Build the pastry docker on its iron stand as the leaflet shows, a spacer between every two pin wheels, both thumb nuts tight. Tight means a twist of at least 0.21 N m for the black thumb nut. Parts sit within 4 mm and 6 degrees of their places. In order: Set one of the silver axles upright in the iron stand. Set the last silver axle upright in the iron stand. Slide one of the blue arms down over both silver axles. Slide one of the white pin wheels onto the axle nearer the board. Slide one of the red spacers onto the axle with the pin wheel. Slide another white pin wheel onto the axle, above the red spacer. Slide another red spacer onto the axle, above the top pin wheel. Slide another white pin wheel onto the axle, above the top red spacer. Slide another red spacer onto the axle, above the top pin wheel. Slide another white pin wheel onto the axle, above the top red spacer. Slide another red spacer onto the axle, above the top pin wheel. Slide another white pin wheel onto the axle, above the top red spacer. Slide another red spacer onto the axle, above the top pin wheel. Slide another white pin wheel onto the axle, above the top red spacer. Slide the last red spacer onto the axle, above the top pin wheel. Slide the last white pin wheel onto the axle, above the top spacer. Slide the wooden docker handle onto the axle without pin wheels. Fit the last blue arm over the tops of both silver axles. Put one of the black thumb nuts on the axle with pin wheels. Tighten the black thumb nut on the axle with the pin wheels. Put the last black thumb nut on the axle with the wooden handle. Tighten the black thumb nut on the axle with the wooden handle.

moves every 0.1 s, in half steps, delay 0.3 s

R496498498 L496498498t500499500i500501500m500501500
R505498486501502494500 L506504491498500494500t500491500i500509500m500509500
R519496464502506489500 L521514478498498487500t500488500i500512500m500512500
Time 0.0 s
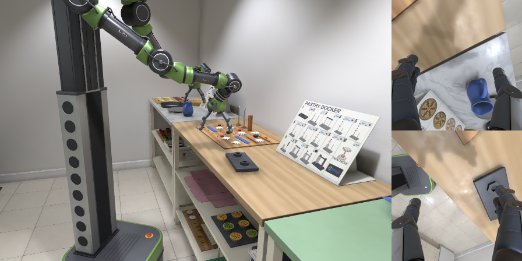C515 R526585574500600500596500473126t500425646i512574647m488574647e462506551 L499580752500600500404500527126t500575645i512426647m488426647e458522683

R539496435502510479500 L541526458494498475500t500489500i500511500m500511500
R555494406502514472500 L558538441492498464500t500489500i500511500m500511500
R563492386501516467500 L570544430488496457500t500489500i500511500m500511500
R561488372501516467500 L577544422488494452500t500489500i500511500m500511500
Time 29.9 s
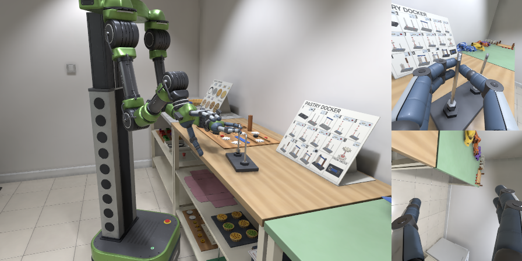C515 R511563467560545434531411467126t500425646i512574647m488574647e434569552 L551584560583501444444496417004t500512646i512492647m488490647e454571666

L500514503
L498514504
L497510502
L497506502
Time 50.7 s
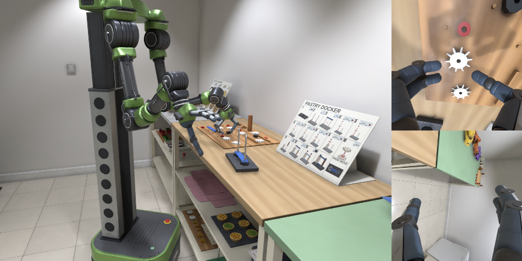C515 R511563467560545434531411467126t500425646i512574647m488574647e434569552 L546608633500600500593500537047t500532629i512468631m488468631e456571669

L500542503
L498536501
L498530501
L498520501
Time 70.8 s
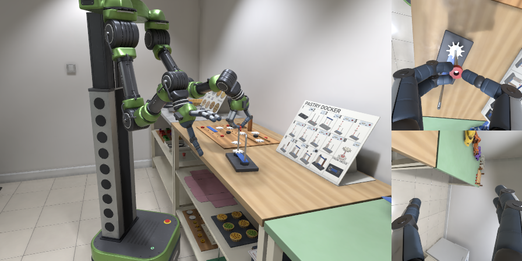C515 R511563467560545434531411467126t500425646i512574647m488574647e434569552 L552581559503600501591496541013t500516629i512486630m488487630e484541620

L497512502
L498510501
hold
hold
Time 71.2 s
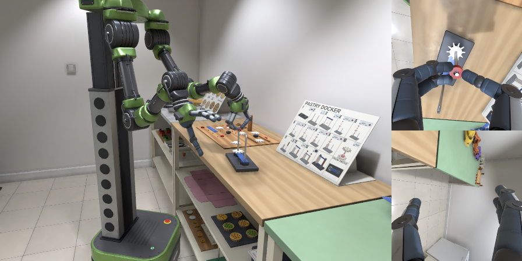C515 R511563467560545434531411467126t500425646i512574647m488574647e434569552 L552584559503600502591496541013t500516629i512486630m488487630e484541621

hold
hold
L501520504496500508500
L502542506492500516500
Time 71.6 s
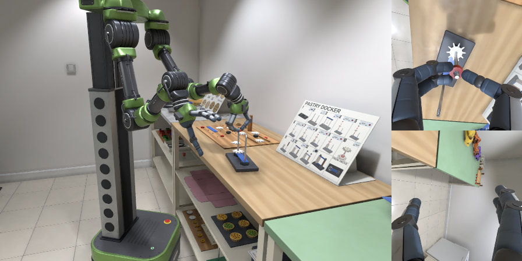C515 R511563467560545434531411467126t500425646i512574647m488574647e434569552 L552585559503600501591496541013t500516629i512486630m488487630e484541621

L502566506493500517500
L501576504
L500574503
L500564503
L497542502
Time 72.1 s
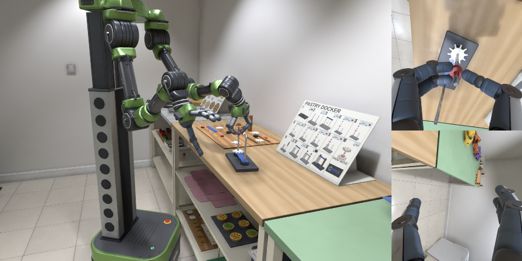C515 R511563467560545434531411467126t500425646i512574647m488574647e434569552 L552591559496600499591504541013t500516629i512486630m488487630e486541621

L498522504
hold
hold
hold
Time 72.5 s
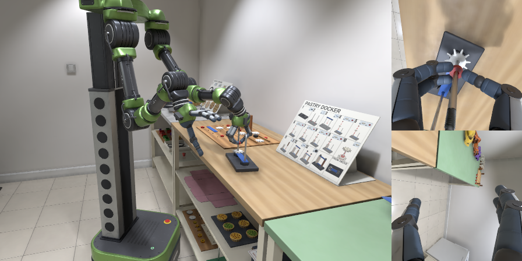C515 R511563467560545434531411467126t500425646i512574647m488574647e434569552 L552601559495600498591505541013t500516629i512486630m488487630e486541622

hold
Lt500498499i500502499m500501500
L498492501t500501500i500501500m500501500
L498472501t500502500i500498500m500498500
L498446501t500503500i500497500m500497500
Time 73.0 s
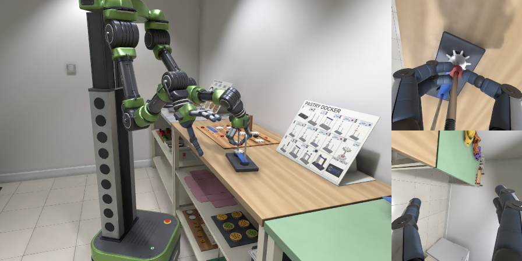C515 R511563467560545434531411467126t500425646i512574647m488574647e434569552 L552602559495600498591505541013t500516629i512486631m488487630e486541622

L498414501t500504500i500495500m500495500
L498390504t500507500i500491500m500491500
L498376511t500514501i500485500m500484500
L501382526500502500500t500511500i500487500
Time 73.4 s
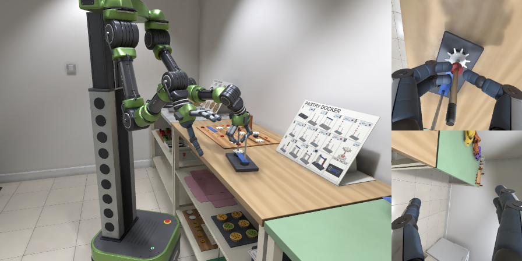C515 R511563467560545434531411467126t500425646i512574647m488574647e434569552 L552593559495600498591505541021t500520629i512482631m488483630e486541622

L505432558502502499500
L508492593500504497500
L511542618500504497500t500501500
L512566629500506497500
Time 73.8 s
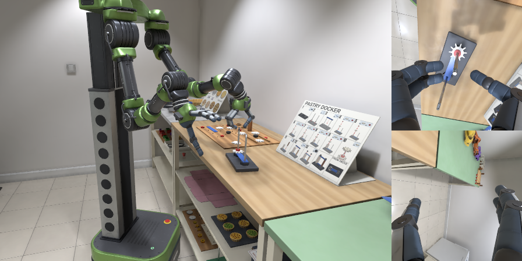C515 R511563467560545434531411467126t500425646i512574647m488574647e434569552 L553578562496600498591505541046t500532630i512469631m488469631e486541622

L512572629502506496500
L509576629503506498500
L511576628502506496500
L511576628
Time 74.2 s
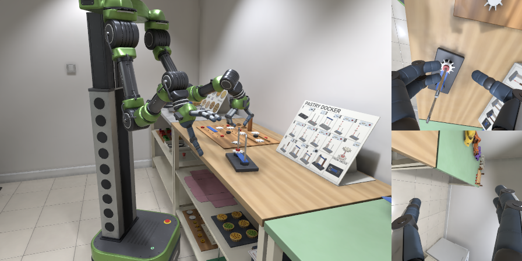C515 R511563467560545434531411467126t500425646i512574647m488574647e434569552 L555587583497600498593503538047t500533630i512468631m488468630e482553635

L510574626502504496500
L509572619502504496500
L507566596
L506556570500504497500
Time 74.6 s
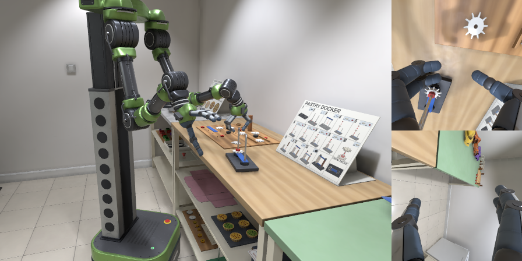C515 R511563467560545435531411467126t500425646i512574647m488574647e434569552 L557599603499600499594501535048t500533630i512468631m488468630e476561649

L502538540
hold
hold
hold
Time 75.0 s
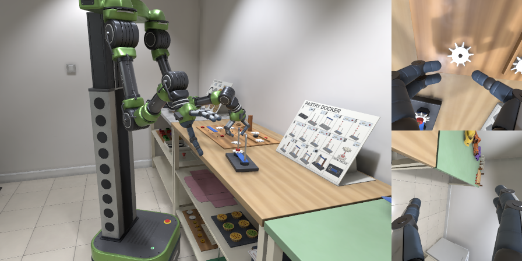C515 R511563467560545434531411467126t500425646i512574647m488574647e434569552 L558608613500600500594500534048t500533630i512468631m488468630e472565657

hold
L498514501
L498530501500498500500
L498540501
L498540501
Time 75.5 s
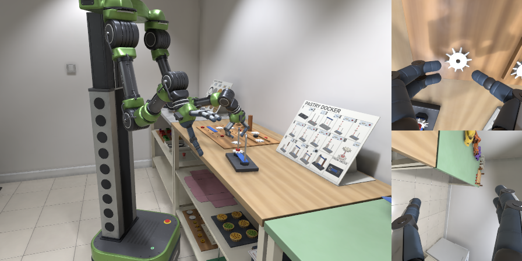C515 R511563467560545434531411467126t500425646i512574647m488574647e434569552 L558609614500600500594500534048t500533630i512468631m488468630e471565657

L498536501
L500530503
L500520503
hold
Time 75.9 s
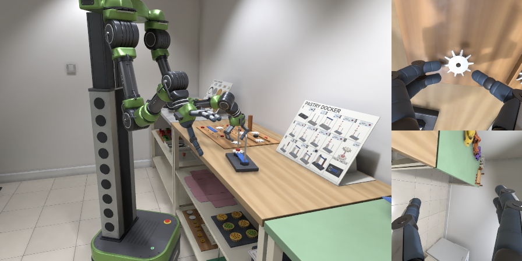C515 R511563467560545434531411467126t500425646i512574647m488574647e434569552 L558615614500600500594500534048t500533630i512468631m488468630e471566657

hold
hold
Lt500496500i500504500m500504500
Lt500495500i500505500m500505500
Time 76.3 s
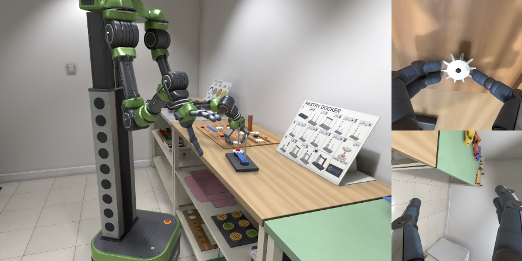C515 R511563467560545434531411467126t500425646i512574647m488574647e434569552 L558618614500600500594500534047t500533629i512468631m488468630e471566657

Lt500495500i500505500m500505500
Lt500495500i500505500m500505500
Lt500495500i500505500m500505500
Lt500495500i500505500m500505500
Lt500495500i500500499m500499500
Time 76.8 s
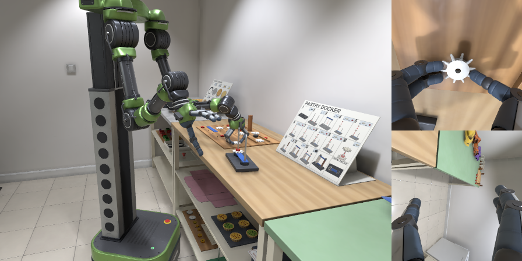C515 R511563467560545434531411467126t500425646i512574647m488574647e434569552 L558618614500600500594500534038t500528629i512473631m488473630e471566658

L498502501t500495500i500499500m500499500
Lt500499499i500501499m500502499
Lt500498498i500504499m500505499
L498500501t500497498i500505499
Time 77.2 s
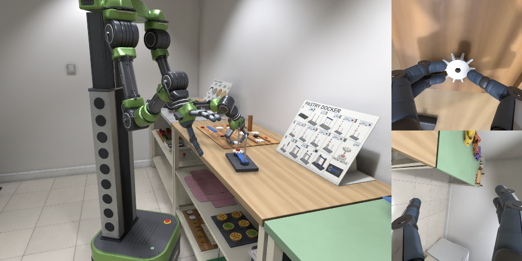C515 R511563467560545434531411467126t500425646i512574647m488574647e434569552 L558618614500600500594500534033t500524630i512475631m488473631e471566658

L500490503
L498478501m500504499
L499456496
L497436485i500502499m500503499
L494420457500498497500t500498499
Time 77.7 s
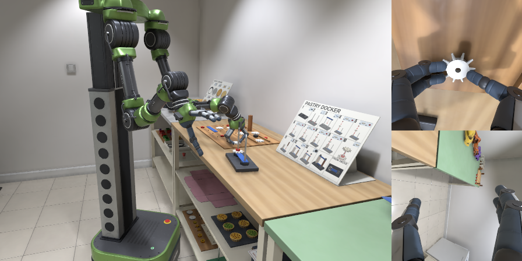C515 R511563467560545434531411467126t500425646i512574647m488574647e434569552 L558616614500600500594500534030t500524629i512477631m488475631e471566657

L490416428
L488416405502496496500
L487416393502496496500
L487418389502496496500
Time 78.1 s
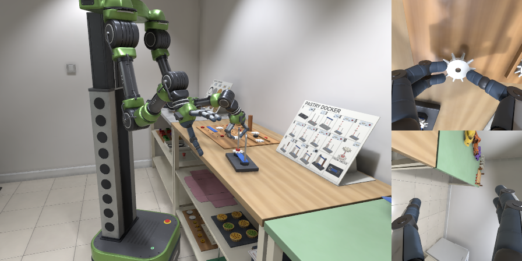C515 R511563467560545434531411467126t500425646i512574647m488574647e434569552 L558606609501600500594499535030t500524629i512477630m488475631e473564654

L485416387502496496500
L485416387502496496500
L484416388502494496500
L484416388
